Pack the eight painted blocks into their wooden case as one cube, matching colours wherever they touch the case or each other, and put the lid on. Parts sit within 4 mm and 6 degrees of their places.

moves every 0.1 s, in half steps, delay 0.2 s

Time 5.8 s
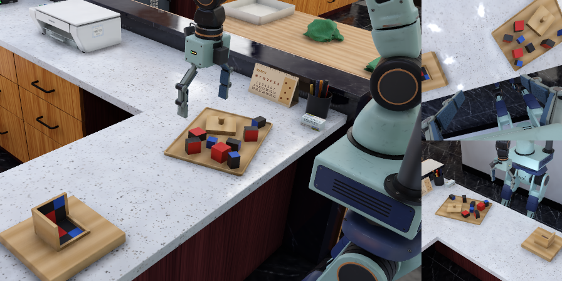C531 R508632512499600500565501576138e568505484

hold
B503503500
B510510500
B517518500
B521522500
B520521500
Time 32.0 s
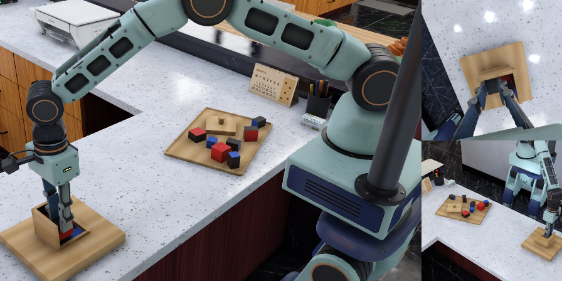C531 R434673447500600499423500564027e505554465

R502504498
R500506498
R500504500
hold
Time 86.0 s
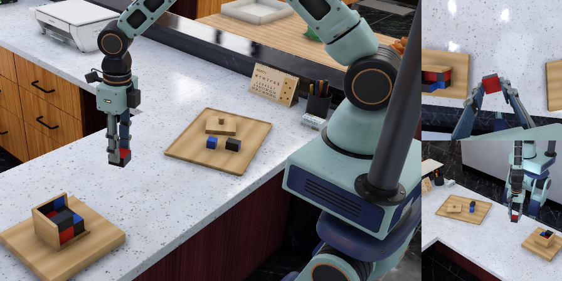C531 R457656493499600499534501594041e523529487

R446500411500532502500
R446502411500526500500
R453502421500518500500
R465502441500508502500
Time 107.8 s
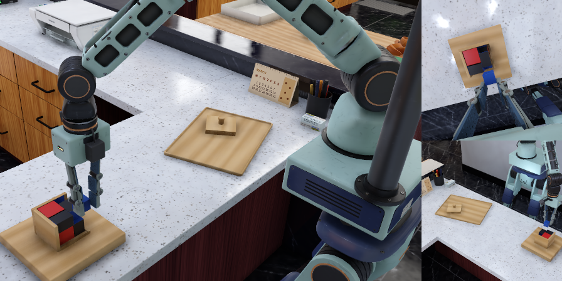C531 R449658445499600499564501577027e516533460

R495536506
R494534503
R491528505
R487522507
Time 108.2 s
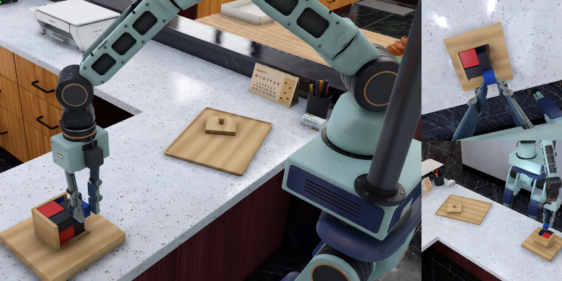C531 R449664446500600498565501576027e514536461

R487514509
R489508507
R491504505
R496504502
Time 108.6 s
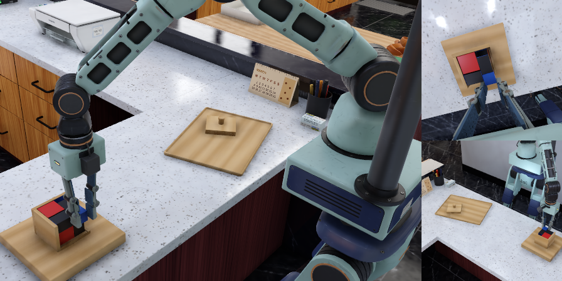C531 R446668448500600498565501576027e511541461

hold
R500502500
hold
hold
R500502500500500500510
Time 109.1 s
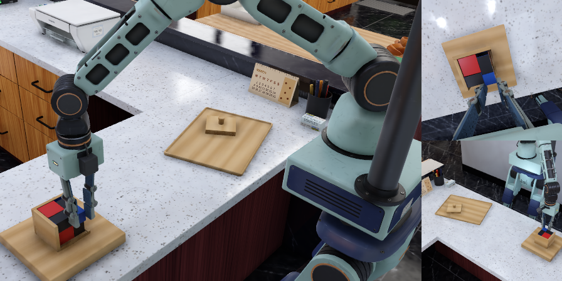C531 R445669448500600499565501576027e511542462

R500502500500500500507
hold
hold
hold
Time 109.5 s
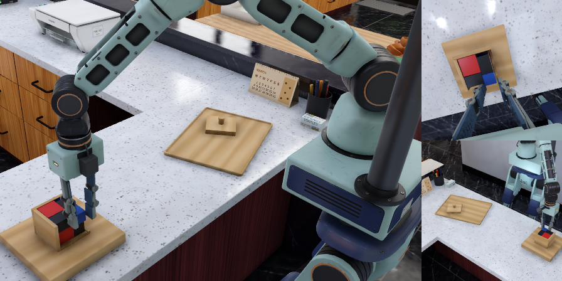C531 R445669448500600499565501576034e511542461

hold
R507500493
R515500489
R520498500
R521498514
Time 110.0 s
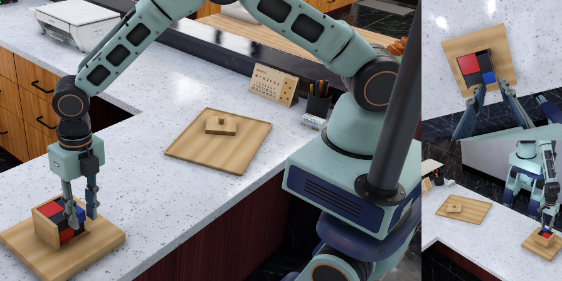C531 R446669447500600499565501576034e511542461

R518500522
R514500521
R502500518
R491500515
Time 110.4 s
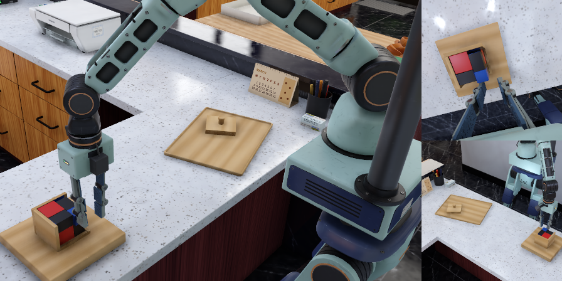C531 R450669450500600499565501576034e513538462

R487500509
R492502503
hold
hold
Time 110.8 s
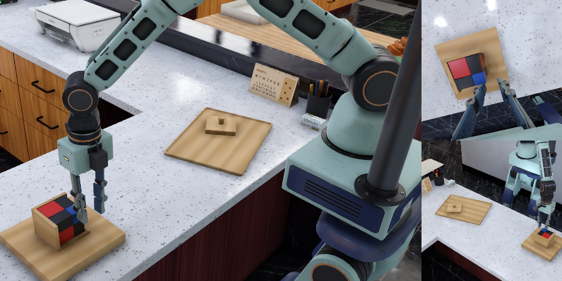C531 R449669453500600499565501576034e512539464

hold
R516492503
R531486513
R540488542500498500500e519470532
R544498572
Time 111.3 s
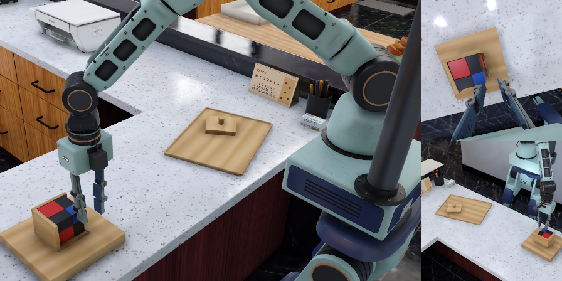C531 R450669453500600499565501576034e513538464

R546502591500496498500
R550502593500492498500
R549502597500488500500
R551502599500486500500
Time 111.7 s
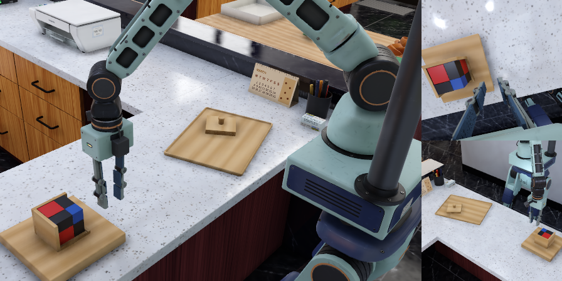C531 R459667467500600499563501577034e517532473

R549502597500484500500
R550504595500484500500
R549502597500484498500
R549502597502486498500
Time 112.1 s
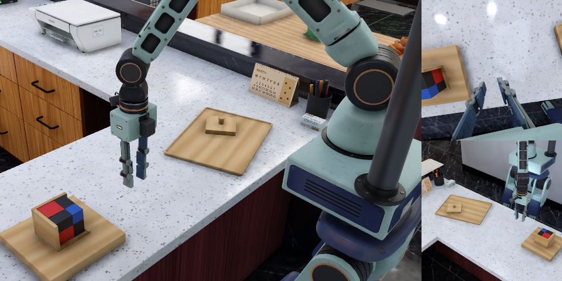C531 R470668488499600499555501583034e523528486

R551504597502486500500
R551502597500484500500
R550502595500484500500
R550504595502486500500
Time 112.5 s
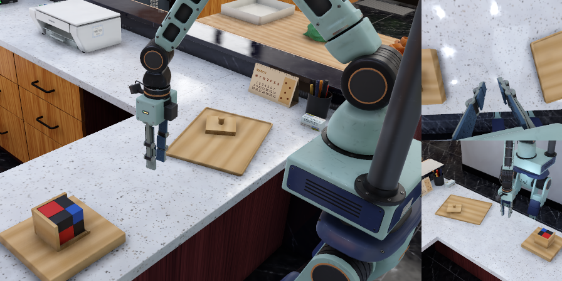C531 R481669510499600499545501589034e530527499

R550504595500486500500
R549502597500484498500
R549502597502484498500
R548502595502486500500
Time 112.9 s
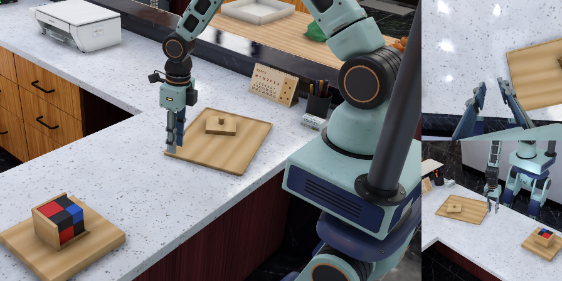C531 R492669531499600499534501594034e539527512

R550502595500486500500e551516555
R551502597500486500500
R549502597502484500500
R551504597502484500500
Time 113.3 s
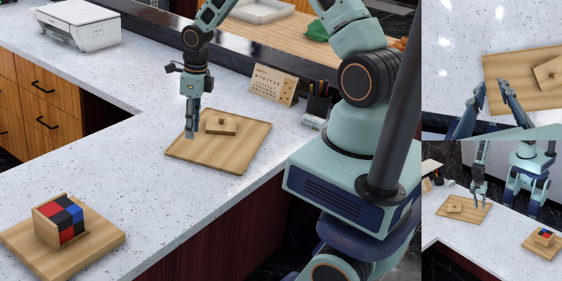C531 R502670552499600499523501597034e549531524

R550504595502486500500
R551502597500488500500
R548502593500490500500
R546502589502492500500
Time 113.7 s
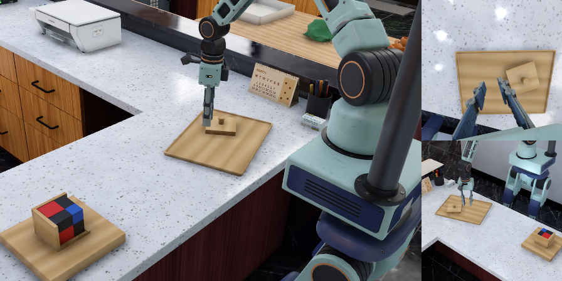C531 R513670573499600500511500599034e559536534

R538502572
R526502549502498500500
R512500523
R503500506
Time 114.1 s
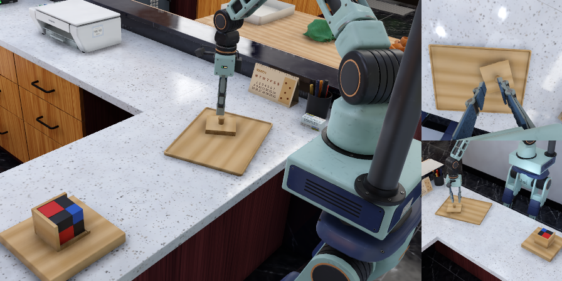C531 R523671592499600500505500600034e567543542

hold
hold
R498518500500500500506
R496538500
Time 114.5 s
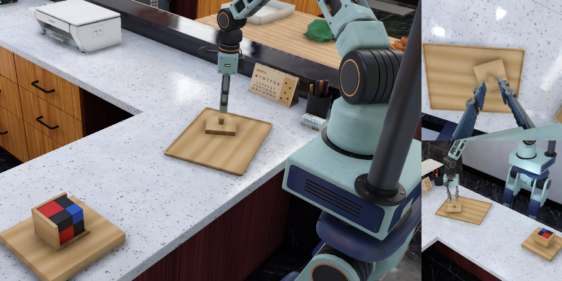C531 R525671595499600500505500600034e568545543

R496550500
R498546502
R500536500
R498524500
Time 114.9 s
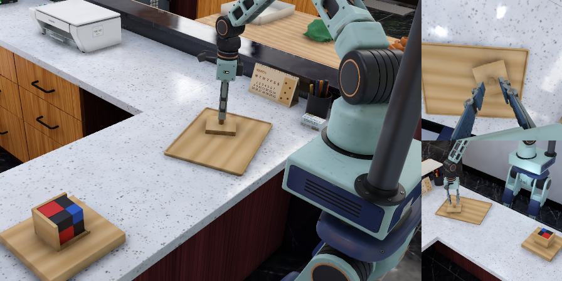C531 R524677595499600500505500600040e567549544

hold
R500502500
hold
hold
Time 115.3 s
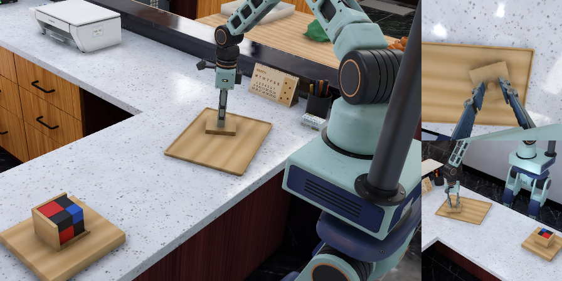C531 R524683595499600500505500600040e565553546

R500500500500498500468
hold
hold
hold
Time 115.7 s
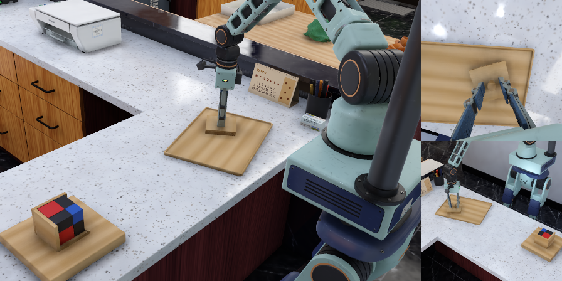C531 R524683595499600500504500600040e566553546

hold
hold
R500496498
R500478498
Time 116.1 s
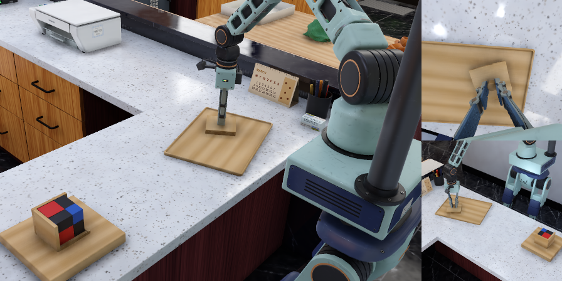C531 R524683595499600500504500600020e566553546

R497456494
R482442474500502500500
R466442451
R452456427500506498500
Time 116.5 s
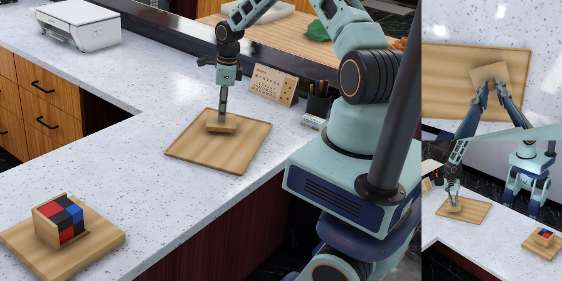C531 R524678594499600501504500600020e566549544

R446472415498510500500e471458463
R444480411498512500500e469464463
R444480413498514500500
R444482411498514500500
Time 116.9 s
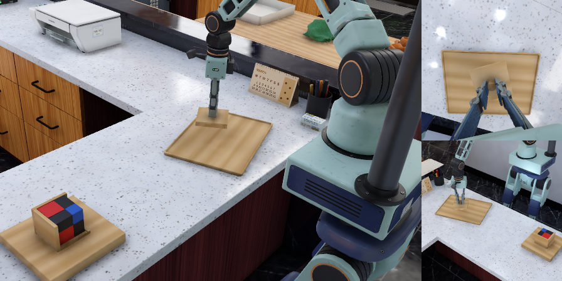C531 R514669580499600501509499600020e561538536

R446482413498514500500
R444482413500516500500
R444480411500516500500
R444480409498516500500
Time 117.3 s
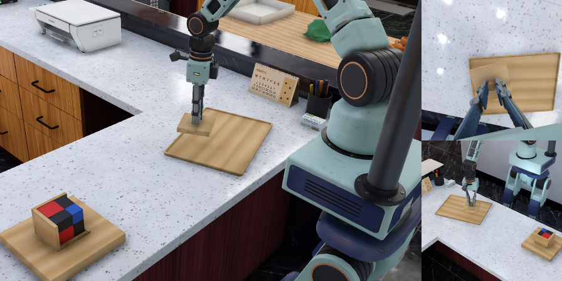C531 R502665560499600500519500598020e553531527

R444482413498516500500
R444482413498514500500
R444482411500514500500
R444482411500516500500
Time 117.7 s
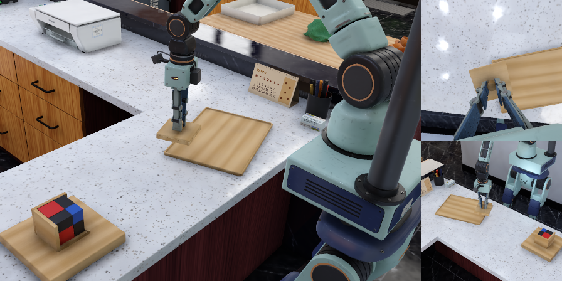C531 R490661541499600500531500595020e544526515

R444486411498516502500
R442486410498516502500
R444488411500514500500
R442492410500514500500
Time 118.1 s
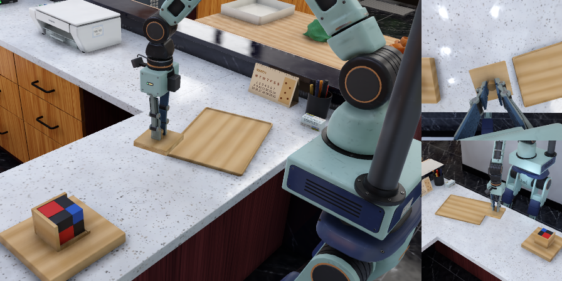C531 R478657521499600500542501591020e537524504

R444496409500516500500
R444496411500516502500
R444498411500514502500
R442502408498514502500
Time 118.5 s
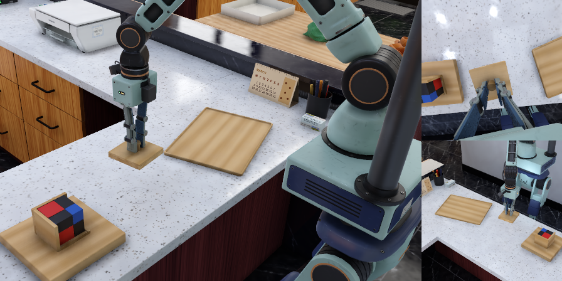C531 R466655501500600500553500585020e529525493

R444502411498514500500
R444502411500512500500e466530457
R447502417500508502500
R460502434500504502500
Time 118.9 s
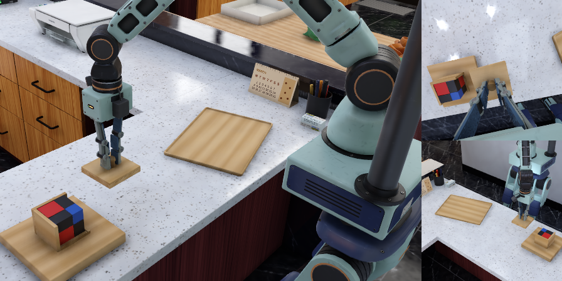C531 R453655481500600499562501579020e521529482

R472500455
R486500479
hold
hold
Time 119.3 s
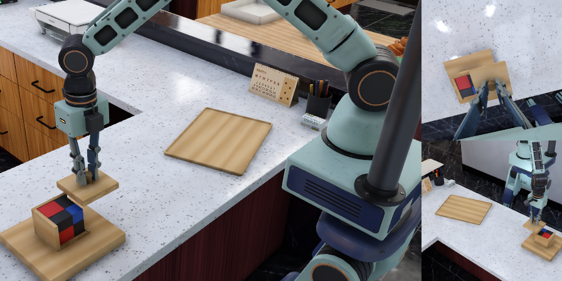C531 R444656466499600499565501576020e516535474

hold
R489500489
R478500476500498500500
R467504461
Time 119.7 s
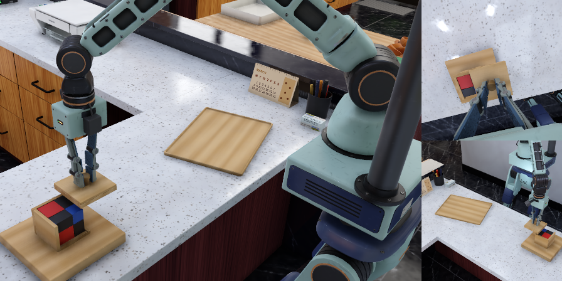C531 R444656465499600499565501576020e515535474

R462506452
R462506452
R469508461
R482510478
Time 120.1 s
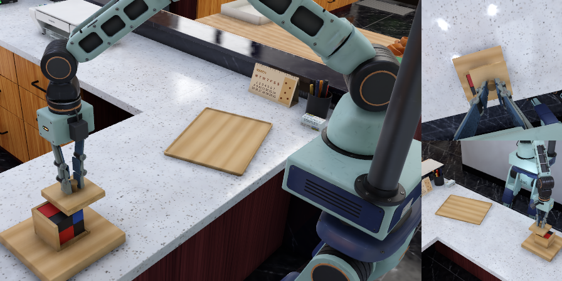C531 R437656458500600499564501577020e512540470

R489510491
R496510498500500500500
R498512498
R500514500
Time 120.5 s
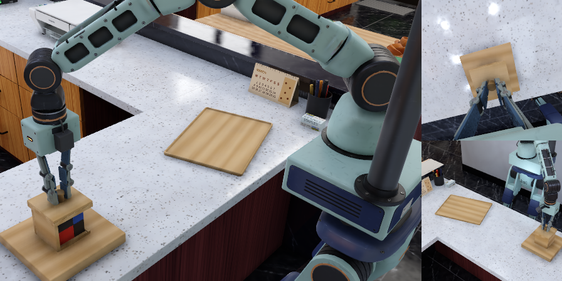C531 R433658452499600499564501577020e509546466

R500512500
R500510500
R500508500
hold
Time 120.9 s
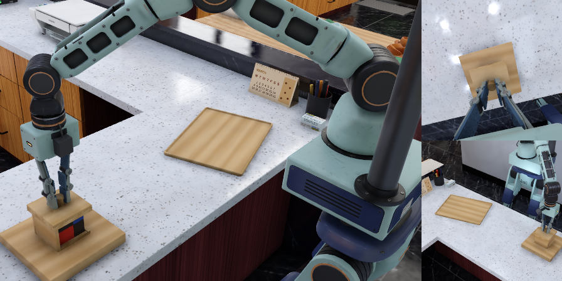C531 R432661452500600499564501577020e508547466

hold
R502500500500500500530
hold
R500500500
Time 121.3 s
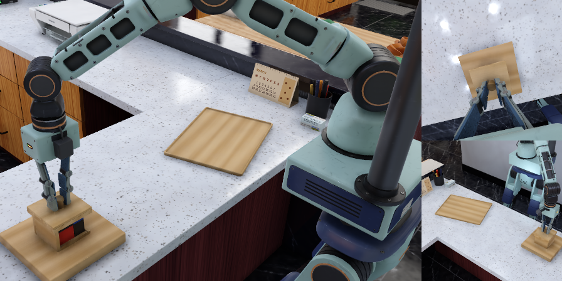C531 R432662452499600499564501577020e507548466

hold
hold
hold
R500496500
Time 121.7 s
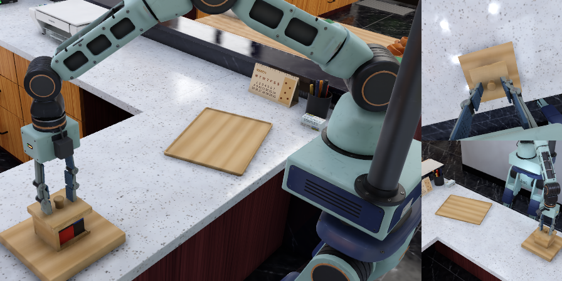C531 R432662452499600499564501577050e507548466

R500478500
R502454500
R516428501
R534416501
